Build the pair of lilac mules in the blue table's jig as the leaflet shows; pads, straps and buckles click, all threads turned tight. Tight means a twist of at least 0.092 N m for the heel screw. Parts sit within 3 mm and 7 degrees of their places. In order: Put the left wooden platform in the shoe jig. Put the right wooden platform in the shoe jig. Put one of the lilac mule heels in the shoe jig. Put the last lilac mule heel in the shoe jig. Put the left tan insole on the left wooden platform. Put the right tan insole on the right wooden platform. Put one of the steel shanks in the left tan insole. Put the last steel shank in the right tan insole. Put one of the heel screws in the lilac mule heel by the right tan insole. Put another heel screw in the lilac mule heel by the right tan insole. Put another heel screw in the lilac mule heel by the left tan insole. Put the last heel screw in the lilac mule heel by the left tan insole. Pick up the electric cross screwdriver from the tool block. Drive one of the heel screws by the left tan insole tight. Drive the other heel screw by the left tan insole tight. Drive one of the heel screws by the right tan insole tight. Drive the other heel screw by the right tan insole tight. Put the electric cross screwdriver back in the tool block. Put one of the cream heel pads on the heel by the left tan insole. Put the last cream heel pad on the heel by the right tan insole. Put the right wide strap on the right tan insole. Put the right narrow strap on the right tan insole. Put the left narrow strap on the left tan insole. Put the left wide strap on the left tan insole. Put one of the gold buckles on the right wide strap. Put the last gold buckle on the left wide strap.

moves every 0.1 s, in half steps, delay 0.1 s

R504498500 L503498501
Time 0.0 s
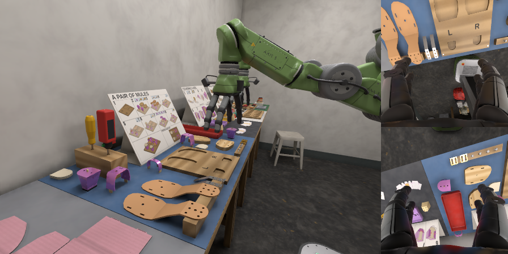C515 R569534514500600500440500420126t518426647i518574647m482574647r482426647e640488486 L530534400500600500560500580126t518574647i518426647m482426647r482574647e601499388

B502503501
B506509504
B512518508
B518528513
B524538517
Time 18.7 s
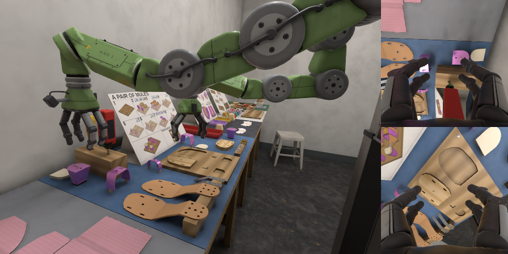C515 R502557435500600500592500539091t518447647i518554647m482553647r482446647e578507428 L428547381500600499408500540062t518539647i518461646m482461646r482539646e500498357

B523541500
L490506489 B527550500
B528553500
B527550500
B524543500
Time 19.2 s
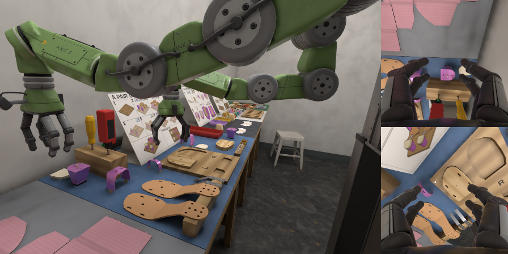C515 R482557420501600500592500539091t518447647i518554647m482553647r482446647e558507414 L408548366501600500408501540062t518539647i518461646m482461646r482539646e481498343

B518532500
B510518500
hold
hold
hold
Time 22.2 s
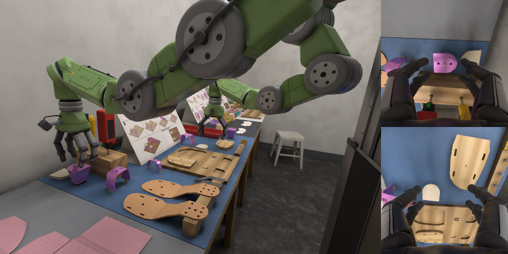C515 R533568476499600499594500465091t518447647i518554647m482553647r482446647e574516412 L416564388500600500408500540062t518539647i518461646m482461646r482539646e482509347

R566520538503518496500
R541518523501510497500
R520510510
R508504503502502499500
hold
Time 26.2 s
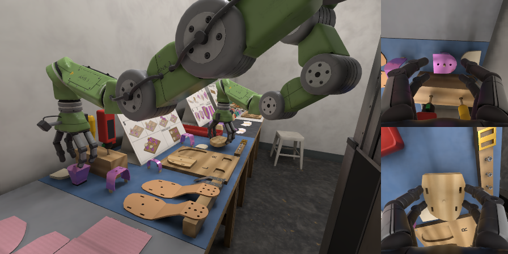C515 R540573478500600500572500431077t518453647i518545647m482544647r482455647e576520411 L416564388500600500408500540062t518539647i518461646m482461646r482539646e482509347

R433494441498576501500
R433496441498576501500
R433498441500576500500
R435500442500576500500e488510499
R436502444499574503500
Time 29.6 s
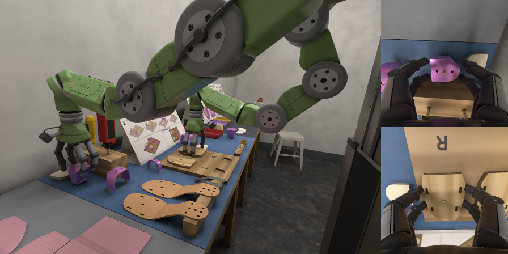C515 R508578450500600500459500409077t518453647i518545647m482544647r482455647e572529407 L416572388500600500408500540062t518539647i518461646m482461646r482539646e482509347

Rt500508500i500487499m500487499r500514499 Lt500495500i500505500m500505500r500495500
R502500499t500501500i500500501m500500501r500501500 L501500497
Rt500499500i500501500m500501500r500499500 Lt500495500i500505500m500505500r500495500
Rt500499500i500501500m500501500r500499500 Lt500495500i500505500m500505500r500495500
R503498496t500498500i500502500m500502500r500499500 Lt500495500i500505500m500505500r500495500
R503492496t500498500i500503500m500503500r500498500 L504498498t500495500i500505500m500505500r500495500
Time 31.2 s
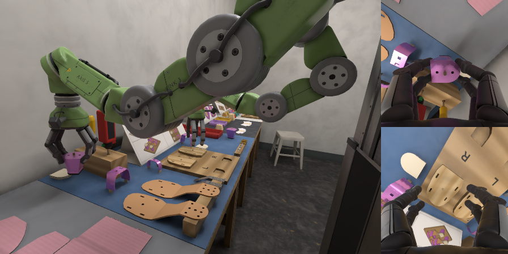C515 R508564450500600500526500403088t518448647i518552647m482552647r482448647e571520408 L420558378499600501402499480040t519527646i518471646m482471646r482527646e486516342

L512456474499448498500
L510466480501460497500
L508476485501474497500
L505486491499484498500
hold
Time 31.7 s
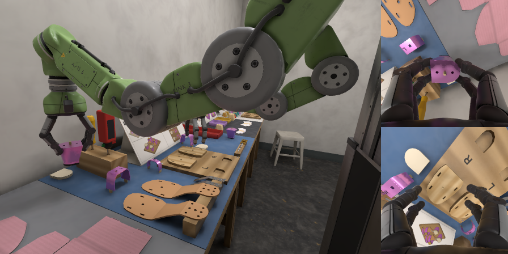C515 R508563450500600500533500406088t518448647i518552647m482552647r482448647e571519408 L423548372499600501419500441040t519527646i518471646m482471646r482527646e487513339

L502496499
hold
hold
L504498498
B497495500
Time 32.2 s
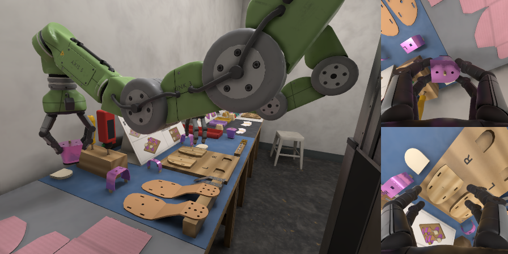C515 R508563450500600500533500406088t518448647i518552647m482552647r482448647e571519408 L423547372500600500421500439040t519527646i518471646m482471646r482527646e487512339

B492486500
B485476500
B479467500
B474458500
B470450500
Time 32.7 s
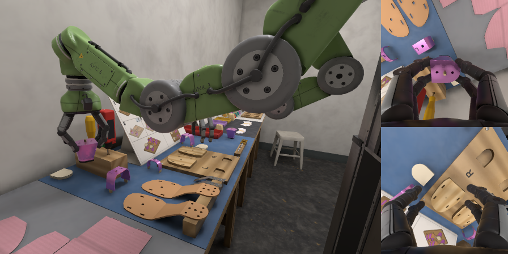C515 R518563456500600500533500406088t518448647i518552647m482552647r482448647e579519414 L433548379500600500421500439040t519527646i518471646m482471646r482527646e496512344

B467445500
B465442499
R500500500 B464441499
B464442500
B466443500
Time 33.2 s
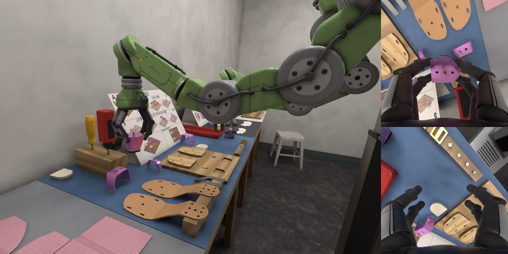C515 R547563476500600500533500405088t518448647i518552647m482552647r482448647e606519432 L461547399500600500421500439040t519527646i518471646m482471646r482527646e522512363

B468447500
B471453500
B476460500
B481469499
B487478500
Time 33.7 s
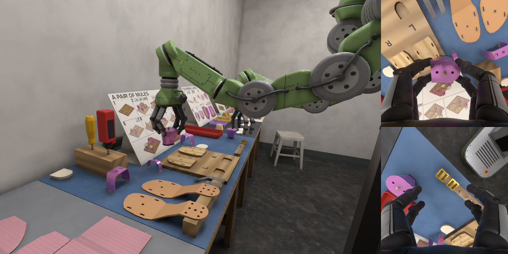C515 R571563493500600500533500405088t518448647i518552647m482552647r482448647e631519450 L486547416499600500421499439040t519527646i518471646m482471646r482527646e547512381

B493489500
hold
hold
hold
hold
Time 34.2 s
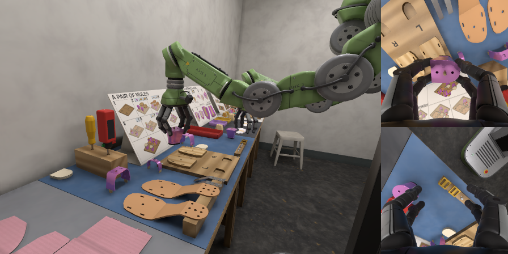C515 R574563495500600500533500405088t518448647i518552647m482552647r482448647e637519454 L488548418500600500421500439040t519527646i518471646m482471646r482527646e553512384

hold
hold
hold
hold
hold
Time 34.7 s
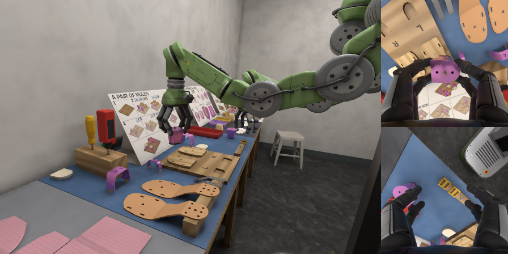C515 R575563496500600500533500405088t518448647i518552647m482552647r482448647e637519454 L489547418500600500421500439040t519527646i518471646m482471646r482527646e553512384

hold
R494498516500486500500t500505500i500497500m500497500r500503500 L522504505500478500500
R486496535500468500500t500511500i500491500m500492500r500509500 L543510511500456500500
R474494558500450500500t500513500i500488500m500489500r500512500 L559518517500438500500
R467494571501438502500t500508500i500490500m500489500r500510500 L565518521500428500500
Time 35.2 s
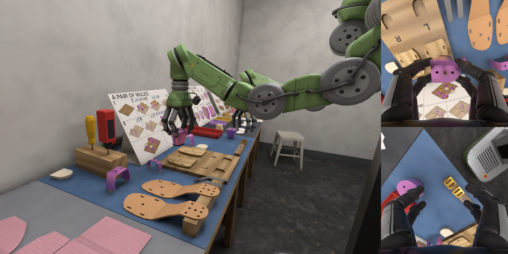C515 R572563500501600500546499411076t518455647i518547647m482547647r482453647e634518456 L494549419499600500435500424040t519527646i518471646m482471646r482527646e556513384

R462496575501434502500t500504500i500495500m500495500r500505500 L568520523500424500500
R465500571501438502500t500492500m500499500 L568522523501422497500
R473504557501454502500t500502499i500490499m500490499r500510499 L569522521501422497500
R482508537503472501500t500502500i500499500m500498500r500502500 L568522519501422497500
R492506517504486503500t500509499i500492499m500491499r500508499 L571520520500424500500
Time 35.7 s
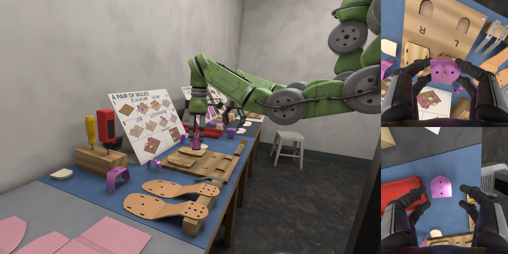C515 R564563518501600499583499444061t518459647i518536646m482536646r482464646e622513468 L511555426499600500498500400040t519527646i518471646m482471646r482527646e570516383

Rt500501500i500504500m500503500r500496500 L571522520500424500500
Ri500503500 L569522521502422499500
R501500497 L567524520501422497500
L565524521501424497500
L565526521501426497500
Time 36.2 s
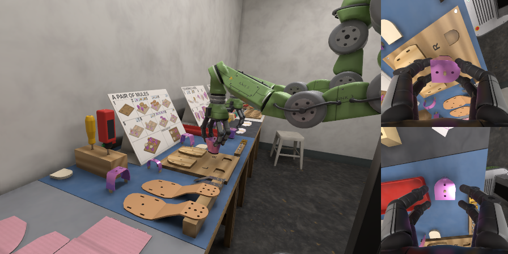C515 R563564519500600500585500447060t518461646i518538646m482538646r482462646e621513469 L529561431500600500562500422040t519527646i518471646m482471646r482527646e582517380

L557524518500432500500
L548522513500444500500
L532518507502466499500
L520514504502484499500
hold
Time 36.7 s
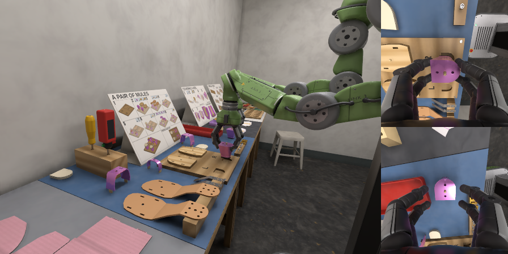C515 R563564519500600500585500447061t518461646i518538646m482538646r482461646e621513469 L541567435500600500591500458040t519527646i518471646m482471646r482527646e589518377

hold
Li501525492m501525492r501477493
hold
hold
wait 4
R502510499 L504502498
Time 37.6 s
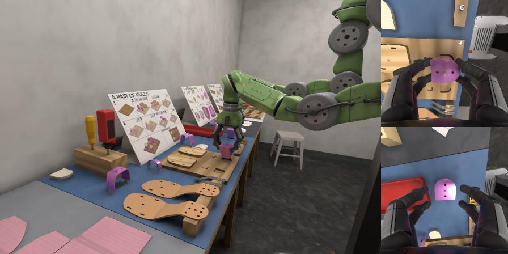C515 R563564519500600500585500447061t518461646i518538646m482538646r482461646e621513469 L541567435500600500591500459040t519527646i518471646m482471646r482527646e590518377

R502524499499500498500 L504506498497500499500
R503532496 L504508498
R501528497 L502506499
R501522497 L501508497
R501512497 L501508497i501525492m501525492r501477493
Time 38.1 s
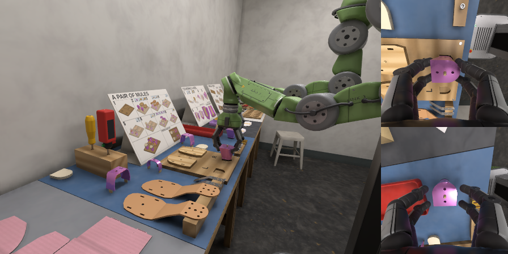C515 R563571519501600500585499447061t518461646i518538646m482538646r482461646e621515469 L541569436500600499591499459040t519527646i518471646m482471646r482527646e590518377

R501506497 L501510497i501525492m501525492r501477493
R502500499 L501508497i501525492m501525492r501477493
L501504497i501525492m501525492r501477493
Li501525492m501525492r501477493
Li501525492m501525492r501477493
Li501525492m501525492r501477493
Rt500503500i500497500m500497500r500503500 Lt499487497i501519495m501519495r501482496
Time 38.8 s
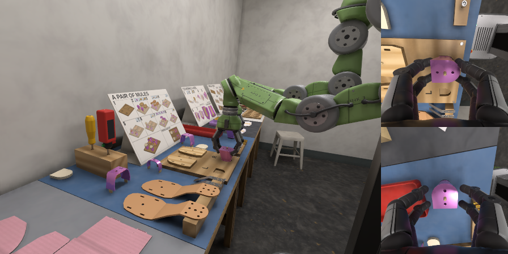C515 R563572519500600500585499447061t518461646i518538646m482538646r482461646e621516469 L541571435500600499591499459040t519527646i518471646m482472646r482527646e590519377

Rt500505500i500495500m500495500r500505500 Lt500496499i500507499m500507499r500494499
R501500497503498501500t500505500 L501496497t500501500i500499500m500499500r500501500
Rt500505500i500495500m500495500r500505500 Li500499500m500499500
Rt500505500i500495500m500495500r500505500 Lt500501500i500498500m500498500r500501500
Rt500505500i500495500m500495500r500505500 Lt500502500i500498500m500498500r500502500
Rt500505500i500495500m500495500r500505500 Lt500506500i500495500m500495500r500506500
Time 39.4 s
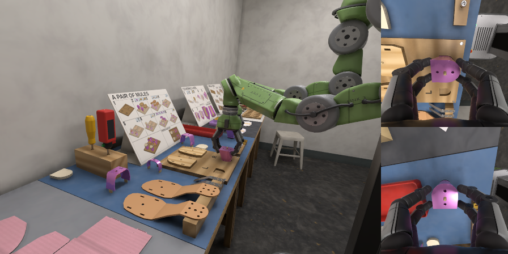C515 R563572519500600501585500448048t518468647i518532646m482532646r482468646e622517469 L541571435500600499591499459045t519530646i518469646m482469646r482530646e590519377

Rt500505500i500495500m500501500r500499500 L501492497t500510500i500492500m500492500r500510500
R500496496500502500500t500502500i500501500m500501500r500499500 L501484497t500507500i500494500r500508500
R496486482500506500500t500506498i500491498m500489498r500510498 L501472497m500496500
R491476462500510500500t500512496i500481494m500478494r500520495 L500466496499502498500r500501500
R482466433500522500500t500517494i500473491m500472491r500527492 L486474475498514496500
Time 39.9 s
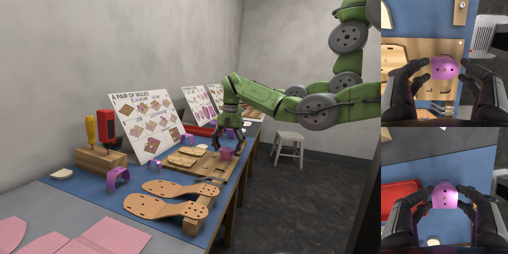C515 R563572518500600500584500446041t518473647i518529647m482531647r482469646e622516468 L541568435500600499591499459061t519539646i518462646m482461646r482539646e590518377

R474462406500536500500 L473490451497526493500
R467462385500544500500i500477492 L456498424497540488500
R461464375498548501500e499502478 L445498406497550484500e474480481
R460468371498548501500e495498465 L438496396498556481500e482484491
R462470372498548501500 L438496394500558480500
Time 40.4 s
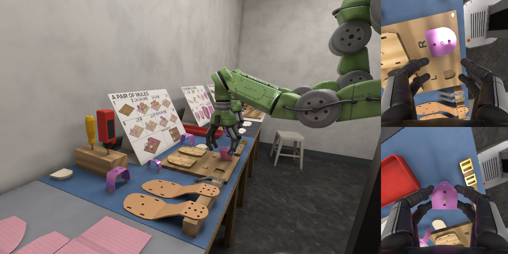C515 R556563494500600501564501423037t519474646i518527646m482529646r482470646e623517459 L533565421508600496577491437061t519539646i518462646m482461646r482539646e586515374

R464472371497550499500 L437498393501558479500
R462468372498550501500 L437496393501558479500
R460468371498550501500 L437496393504558480500
R462468372498548501500 L437496393506558480500
R462468372498548501500 L437498393508558479500
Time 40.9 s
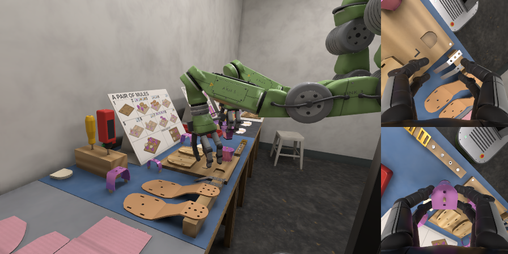C515 R545555461500600501525502403037t519474646i518527646m482529646r482470646e619516450 L517564394523597490532483407061t519539646i518462646m482461646r482539646e574511370

R462470372498550501500 L438498394507558477500
R462480372498550501500 L438502394509556476500
R463492374498548501500 L438504396511554477500e416452475
R465512382496546502500e467502471 L443510405512550479500e421464473
R471532394496542502500e472480460 L451514419512544483500e432486477
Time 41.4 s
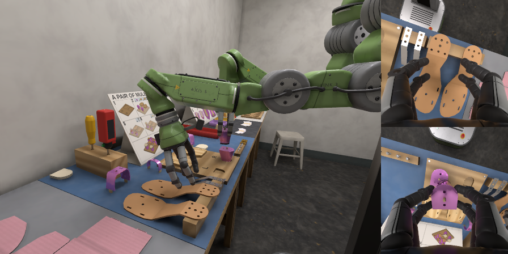C515 R535550429500600502482502402037t519474646i518527646m482529646r482470646e607514439 L501565366538591484480492402061t519539646i518462646m482461646r482539646e554503364

R479552422498530501500e488482479 L468520445507528490500e452508483
R487560449498516501500e494488487 L481520469501514497500e473508490
R495562476496506502500e497496495 L495516489e489508496
R498548490497502504500
R501534497
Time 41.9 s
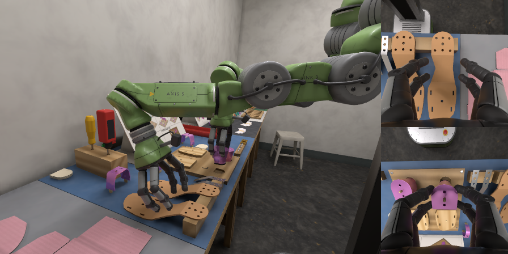C515 R530563410501600501460502409037t519474646i518527646m482529646r482470646e603511432 L493570352543588481459501409061t519539646i518462646m482461646r482539646e542502360

R503520501
R501508502 L502498499501500502500
hold
hold
hold
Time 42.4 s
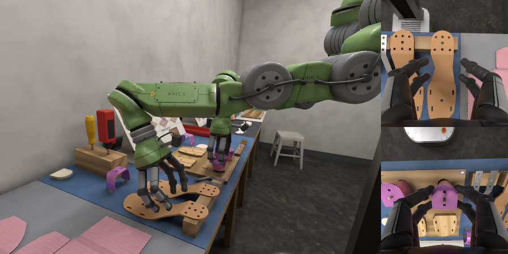C515 R530568409500600501459501409037t519474646i518527646m482529646r482470646e603513432 L492570352542589481459500409061t519539646i518462646m482461646r482539646e543502360

hold
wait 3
L504498503
R504498503 L506498504
L506496504
hold
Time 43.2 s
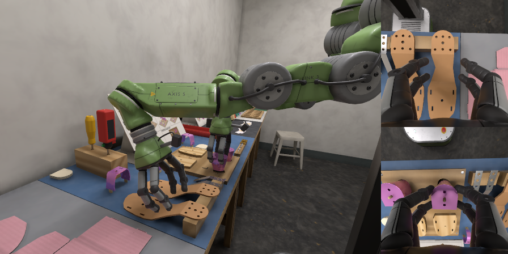C515 R530568410500600501460500409037t519474646i518527646m482529646r482470646e603513432 L493570353542589481459500409061t519539646i518462646m482461646r482539646e543502360

hold
L503498501
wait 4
R504498500501498502500 L504512500
R504500500503494501500 L506526499500498500500
R504502500 L507532501
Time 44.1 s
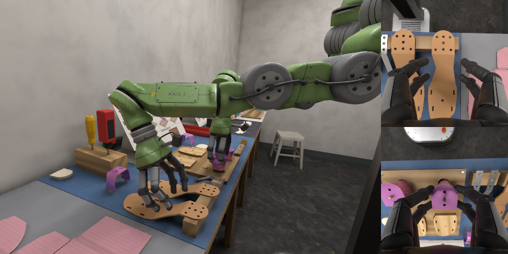C515 R530568410499600501460500408037t519474646i518527646m482529646r482470646e604513432 L493571353542589481459500409061t519539646i518462646m482461646r482539646e543503360

R504506500 L503528501
R503508501 L503522501
R504508503 L503514501
R504508503 L503506501
R503510501
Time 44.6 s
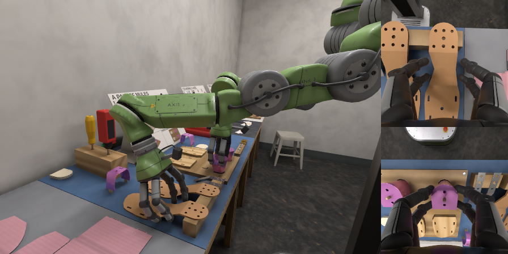C515 R530570410499600502462501408037t519474646i518527646m482529646r482470646e604513432 L493578353542589481460500409061t519539646i518462646m482461646r482539646e543506360

R503506501
hold
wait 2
R503498501t500508498i500488497m500487497r500514497 Lt500495500i500505500m500505500r500495500
R503496501t500499500i500499500m500499500r500501500 L504500500
Ri500501500m500501500r500499500 Lt500495500m500505500r500495500
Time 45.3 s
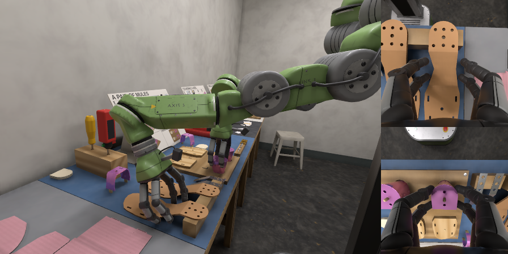C515 R530571410499600502462501408037t519474646i518527646m482529646r482470646e604514432 L493578353542589481460500409060t519538646i518462646m482462646r482538646e542507360

Rt500499500i500501500m500501500r500499500 Lt500495500i500505500m500505500r500495500
Rt500499500i500502500m500502500r500499500 Lt500495500i500505500m500499500r500500501
R503496501t500498500i500502500m500502500r500498500 Lt500495500m500499500r500501500
R503492501t500491500i500508500m500507500r500492500 Lt500499500i500501500m500502500r500498500
R503484501r500493500 Lt500496499i500507499m500508499r500492499
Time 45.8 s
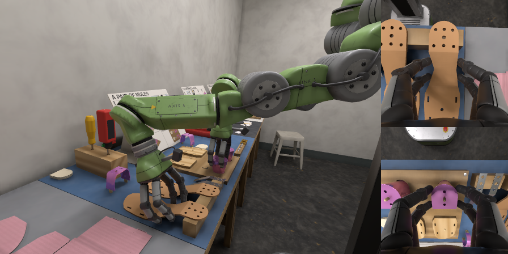C515 R530571410499600502462501408043t519471646i518530646m482532646r482467647e604514432 L493579352542589481460500409047t519531647i518468647m482464647r482536647e543507360

R503474501m500504500r500496500 Lt500494498i500509498m500511498r500490498
R504464505r500501500 L504496503m500509498
R513464523501496502500r500501500 L504490503m500508499
R525472548500492500500 L504482503
R539480579499486498500 L508470512
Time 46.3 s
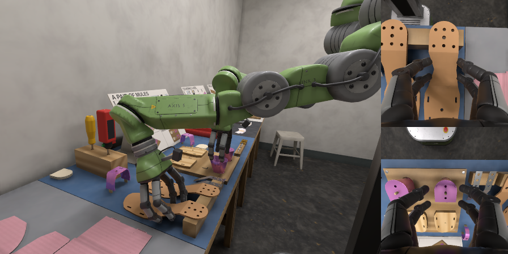C515 R531564411499600502463501407058t519463646i518537646m482537646r482462647e605512433 L493578353542589481460500409045t519530646i518469646m482466646r482534646e543506360

R548484603499480498500 L513458527
R555490618500476500500 L524452557
R557492621502476499500 L534454588
R557496621501476497500 L543462612
R557496621501476497500e525498519 L546468622e524478553
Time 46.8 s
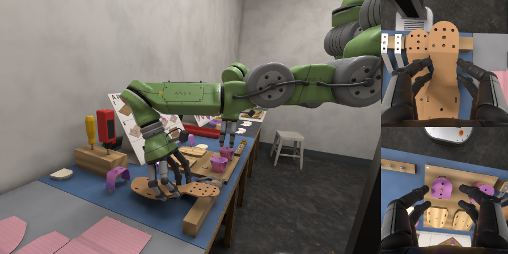C515 R542561437498600501479500402058t519463646i518537646m482537646r482462647e619513444 L497569363541589481459500409045t519530646i518469646m482466646r482534646e547501365

R557498621501474497500e519504518 L545478625e521486554
R556498620502474499500e518508516 L542484619e516490552
R555498613500476500500e533504520 L539492608e511496548
R552498606500478500500e525500517 L536498591e508500540
R541498584502484499500e513496514 L528506571e503502534
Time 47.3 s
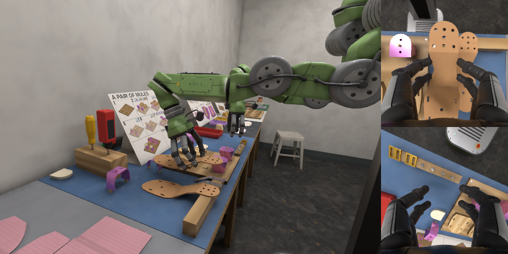C515 R556560467499600499501499400058t519463646i518537646m482537646r482462647e630514450 L507564394542589481459499409045t519530646i518469646m482466647r482534646e553498378

R529500562504488498500e505496511 L520514552e501506526
R515500533 L513518532e499508516
L507516515
hold
R503498496500500500500
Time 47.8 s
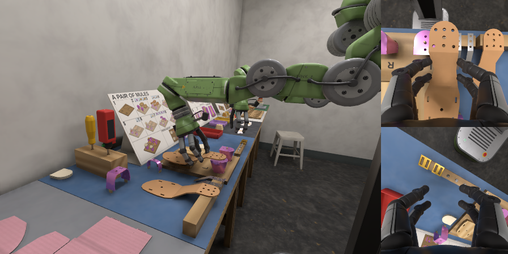C515 R562560481499600500510500401058t519463646i518537646m482537646r482462647e632514453 L512567406542589481459500409045t519530646i518469646m482466647r482534646e554499383

hold
hold
hold
hold
hold
hold
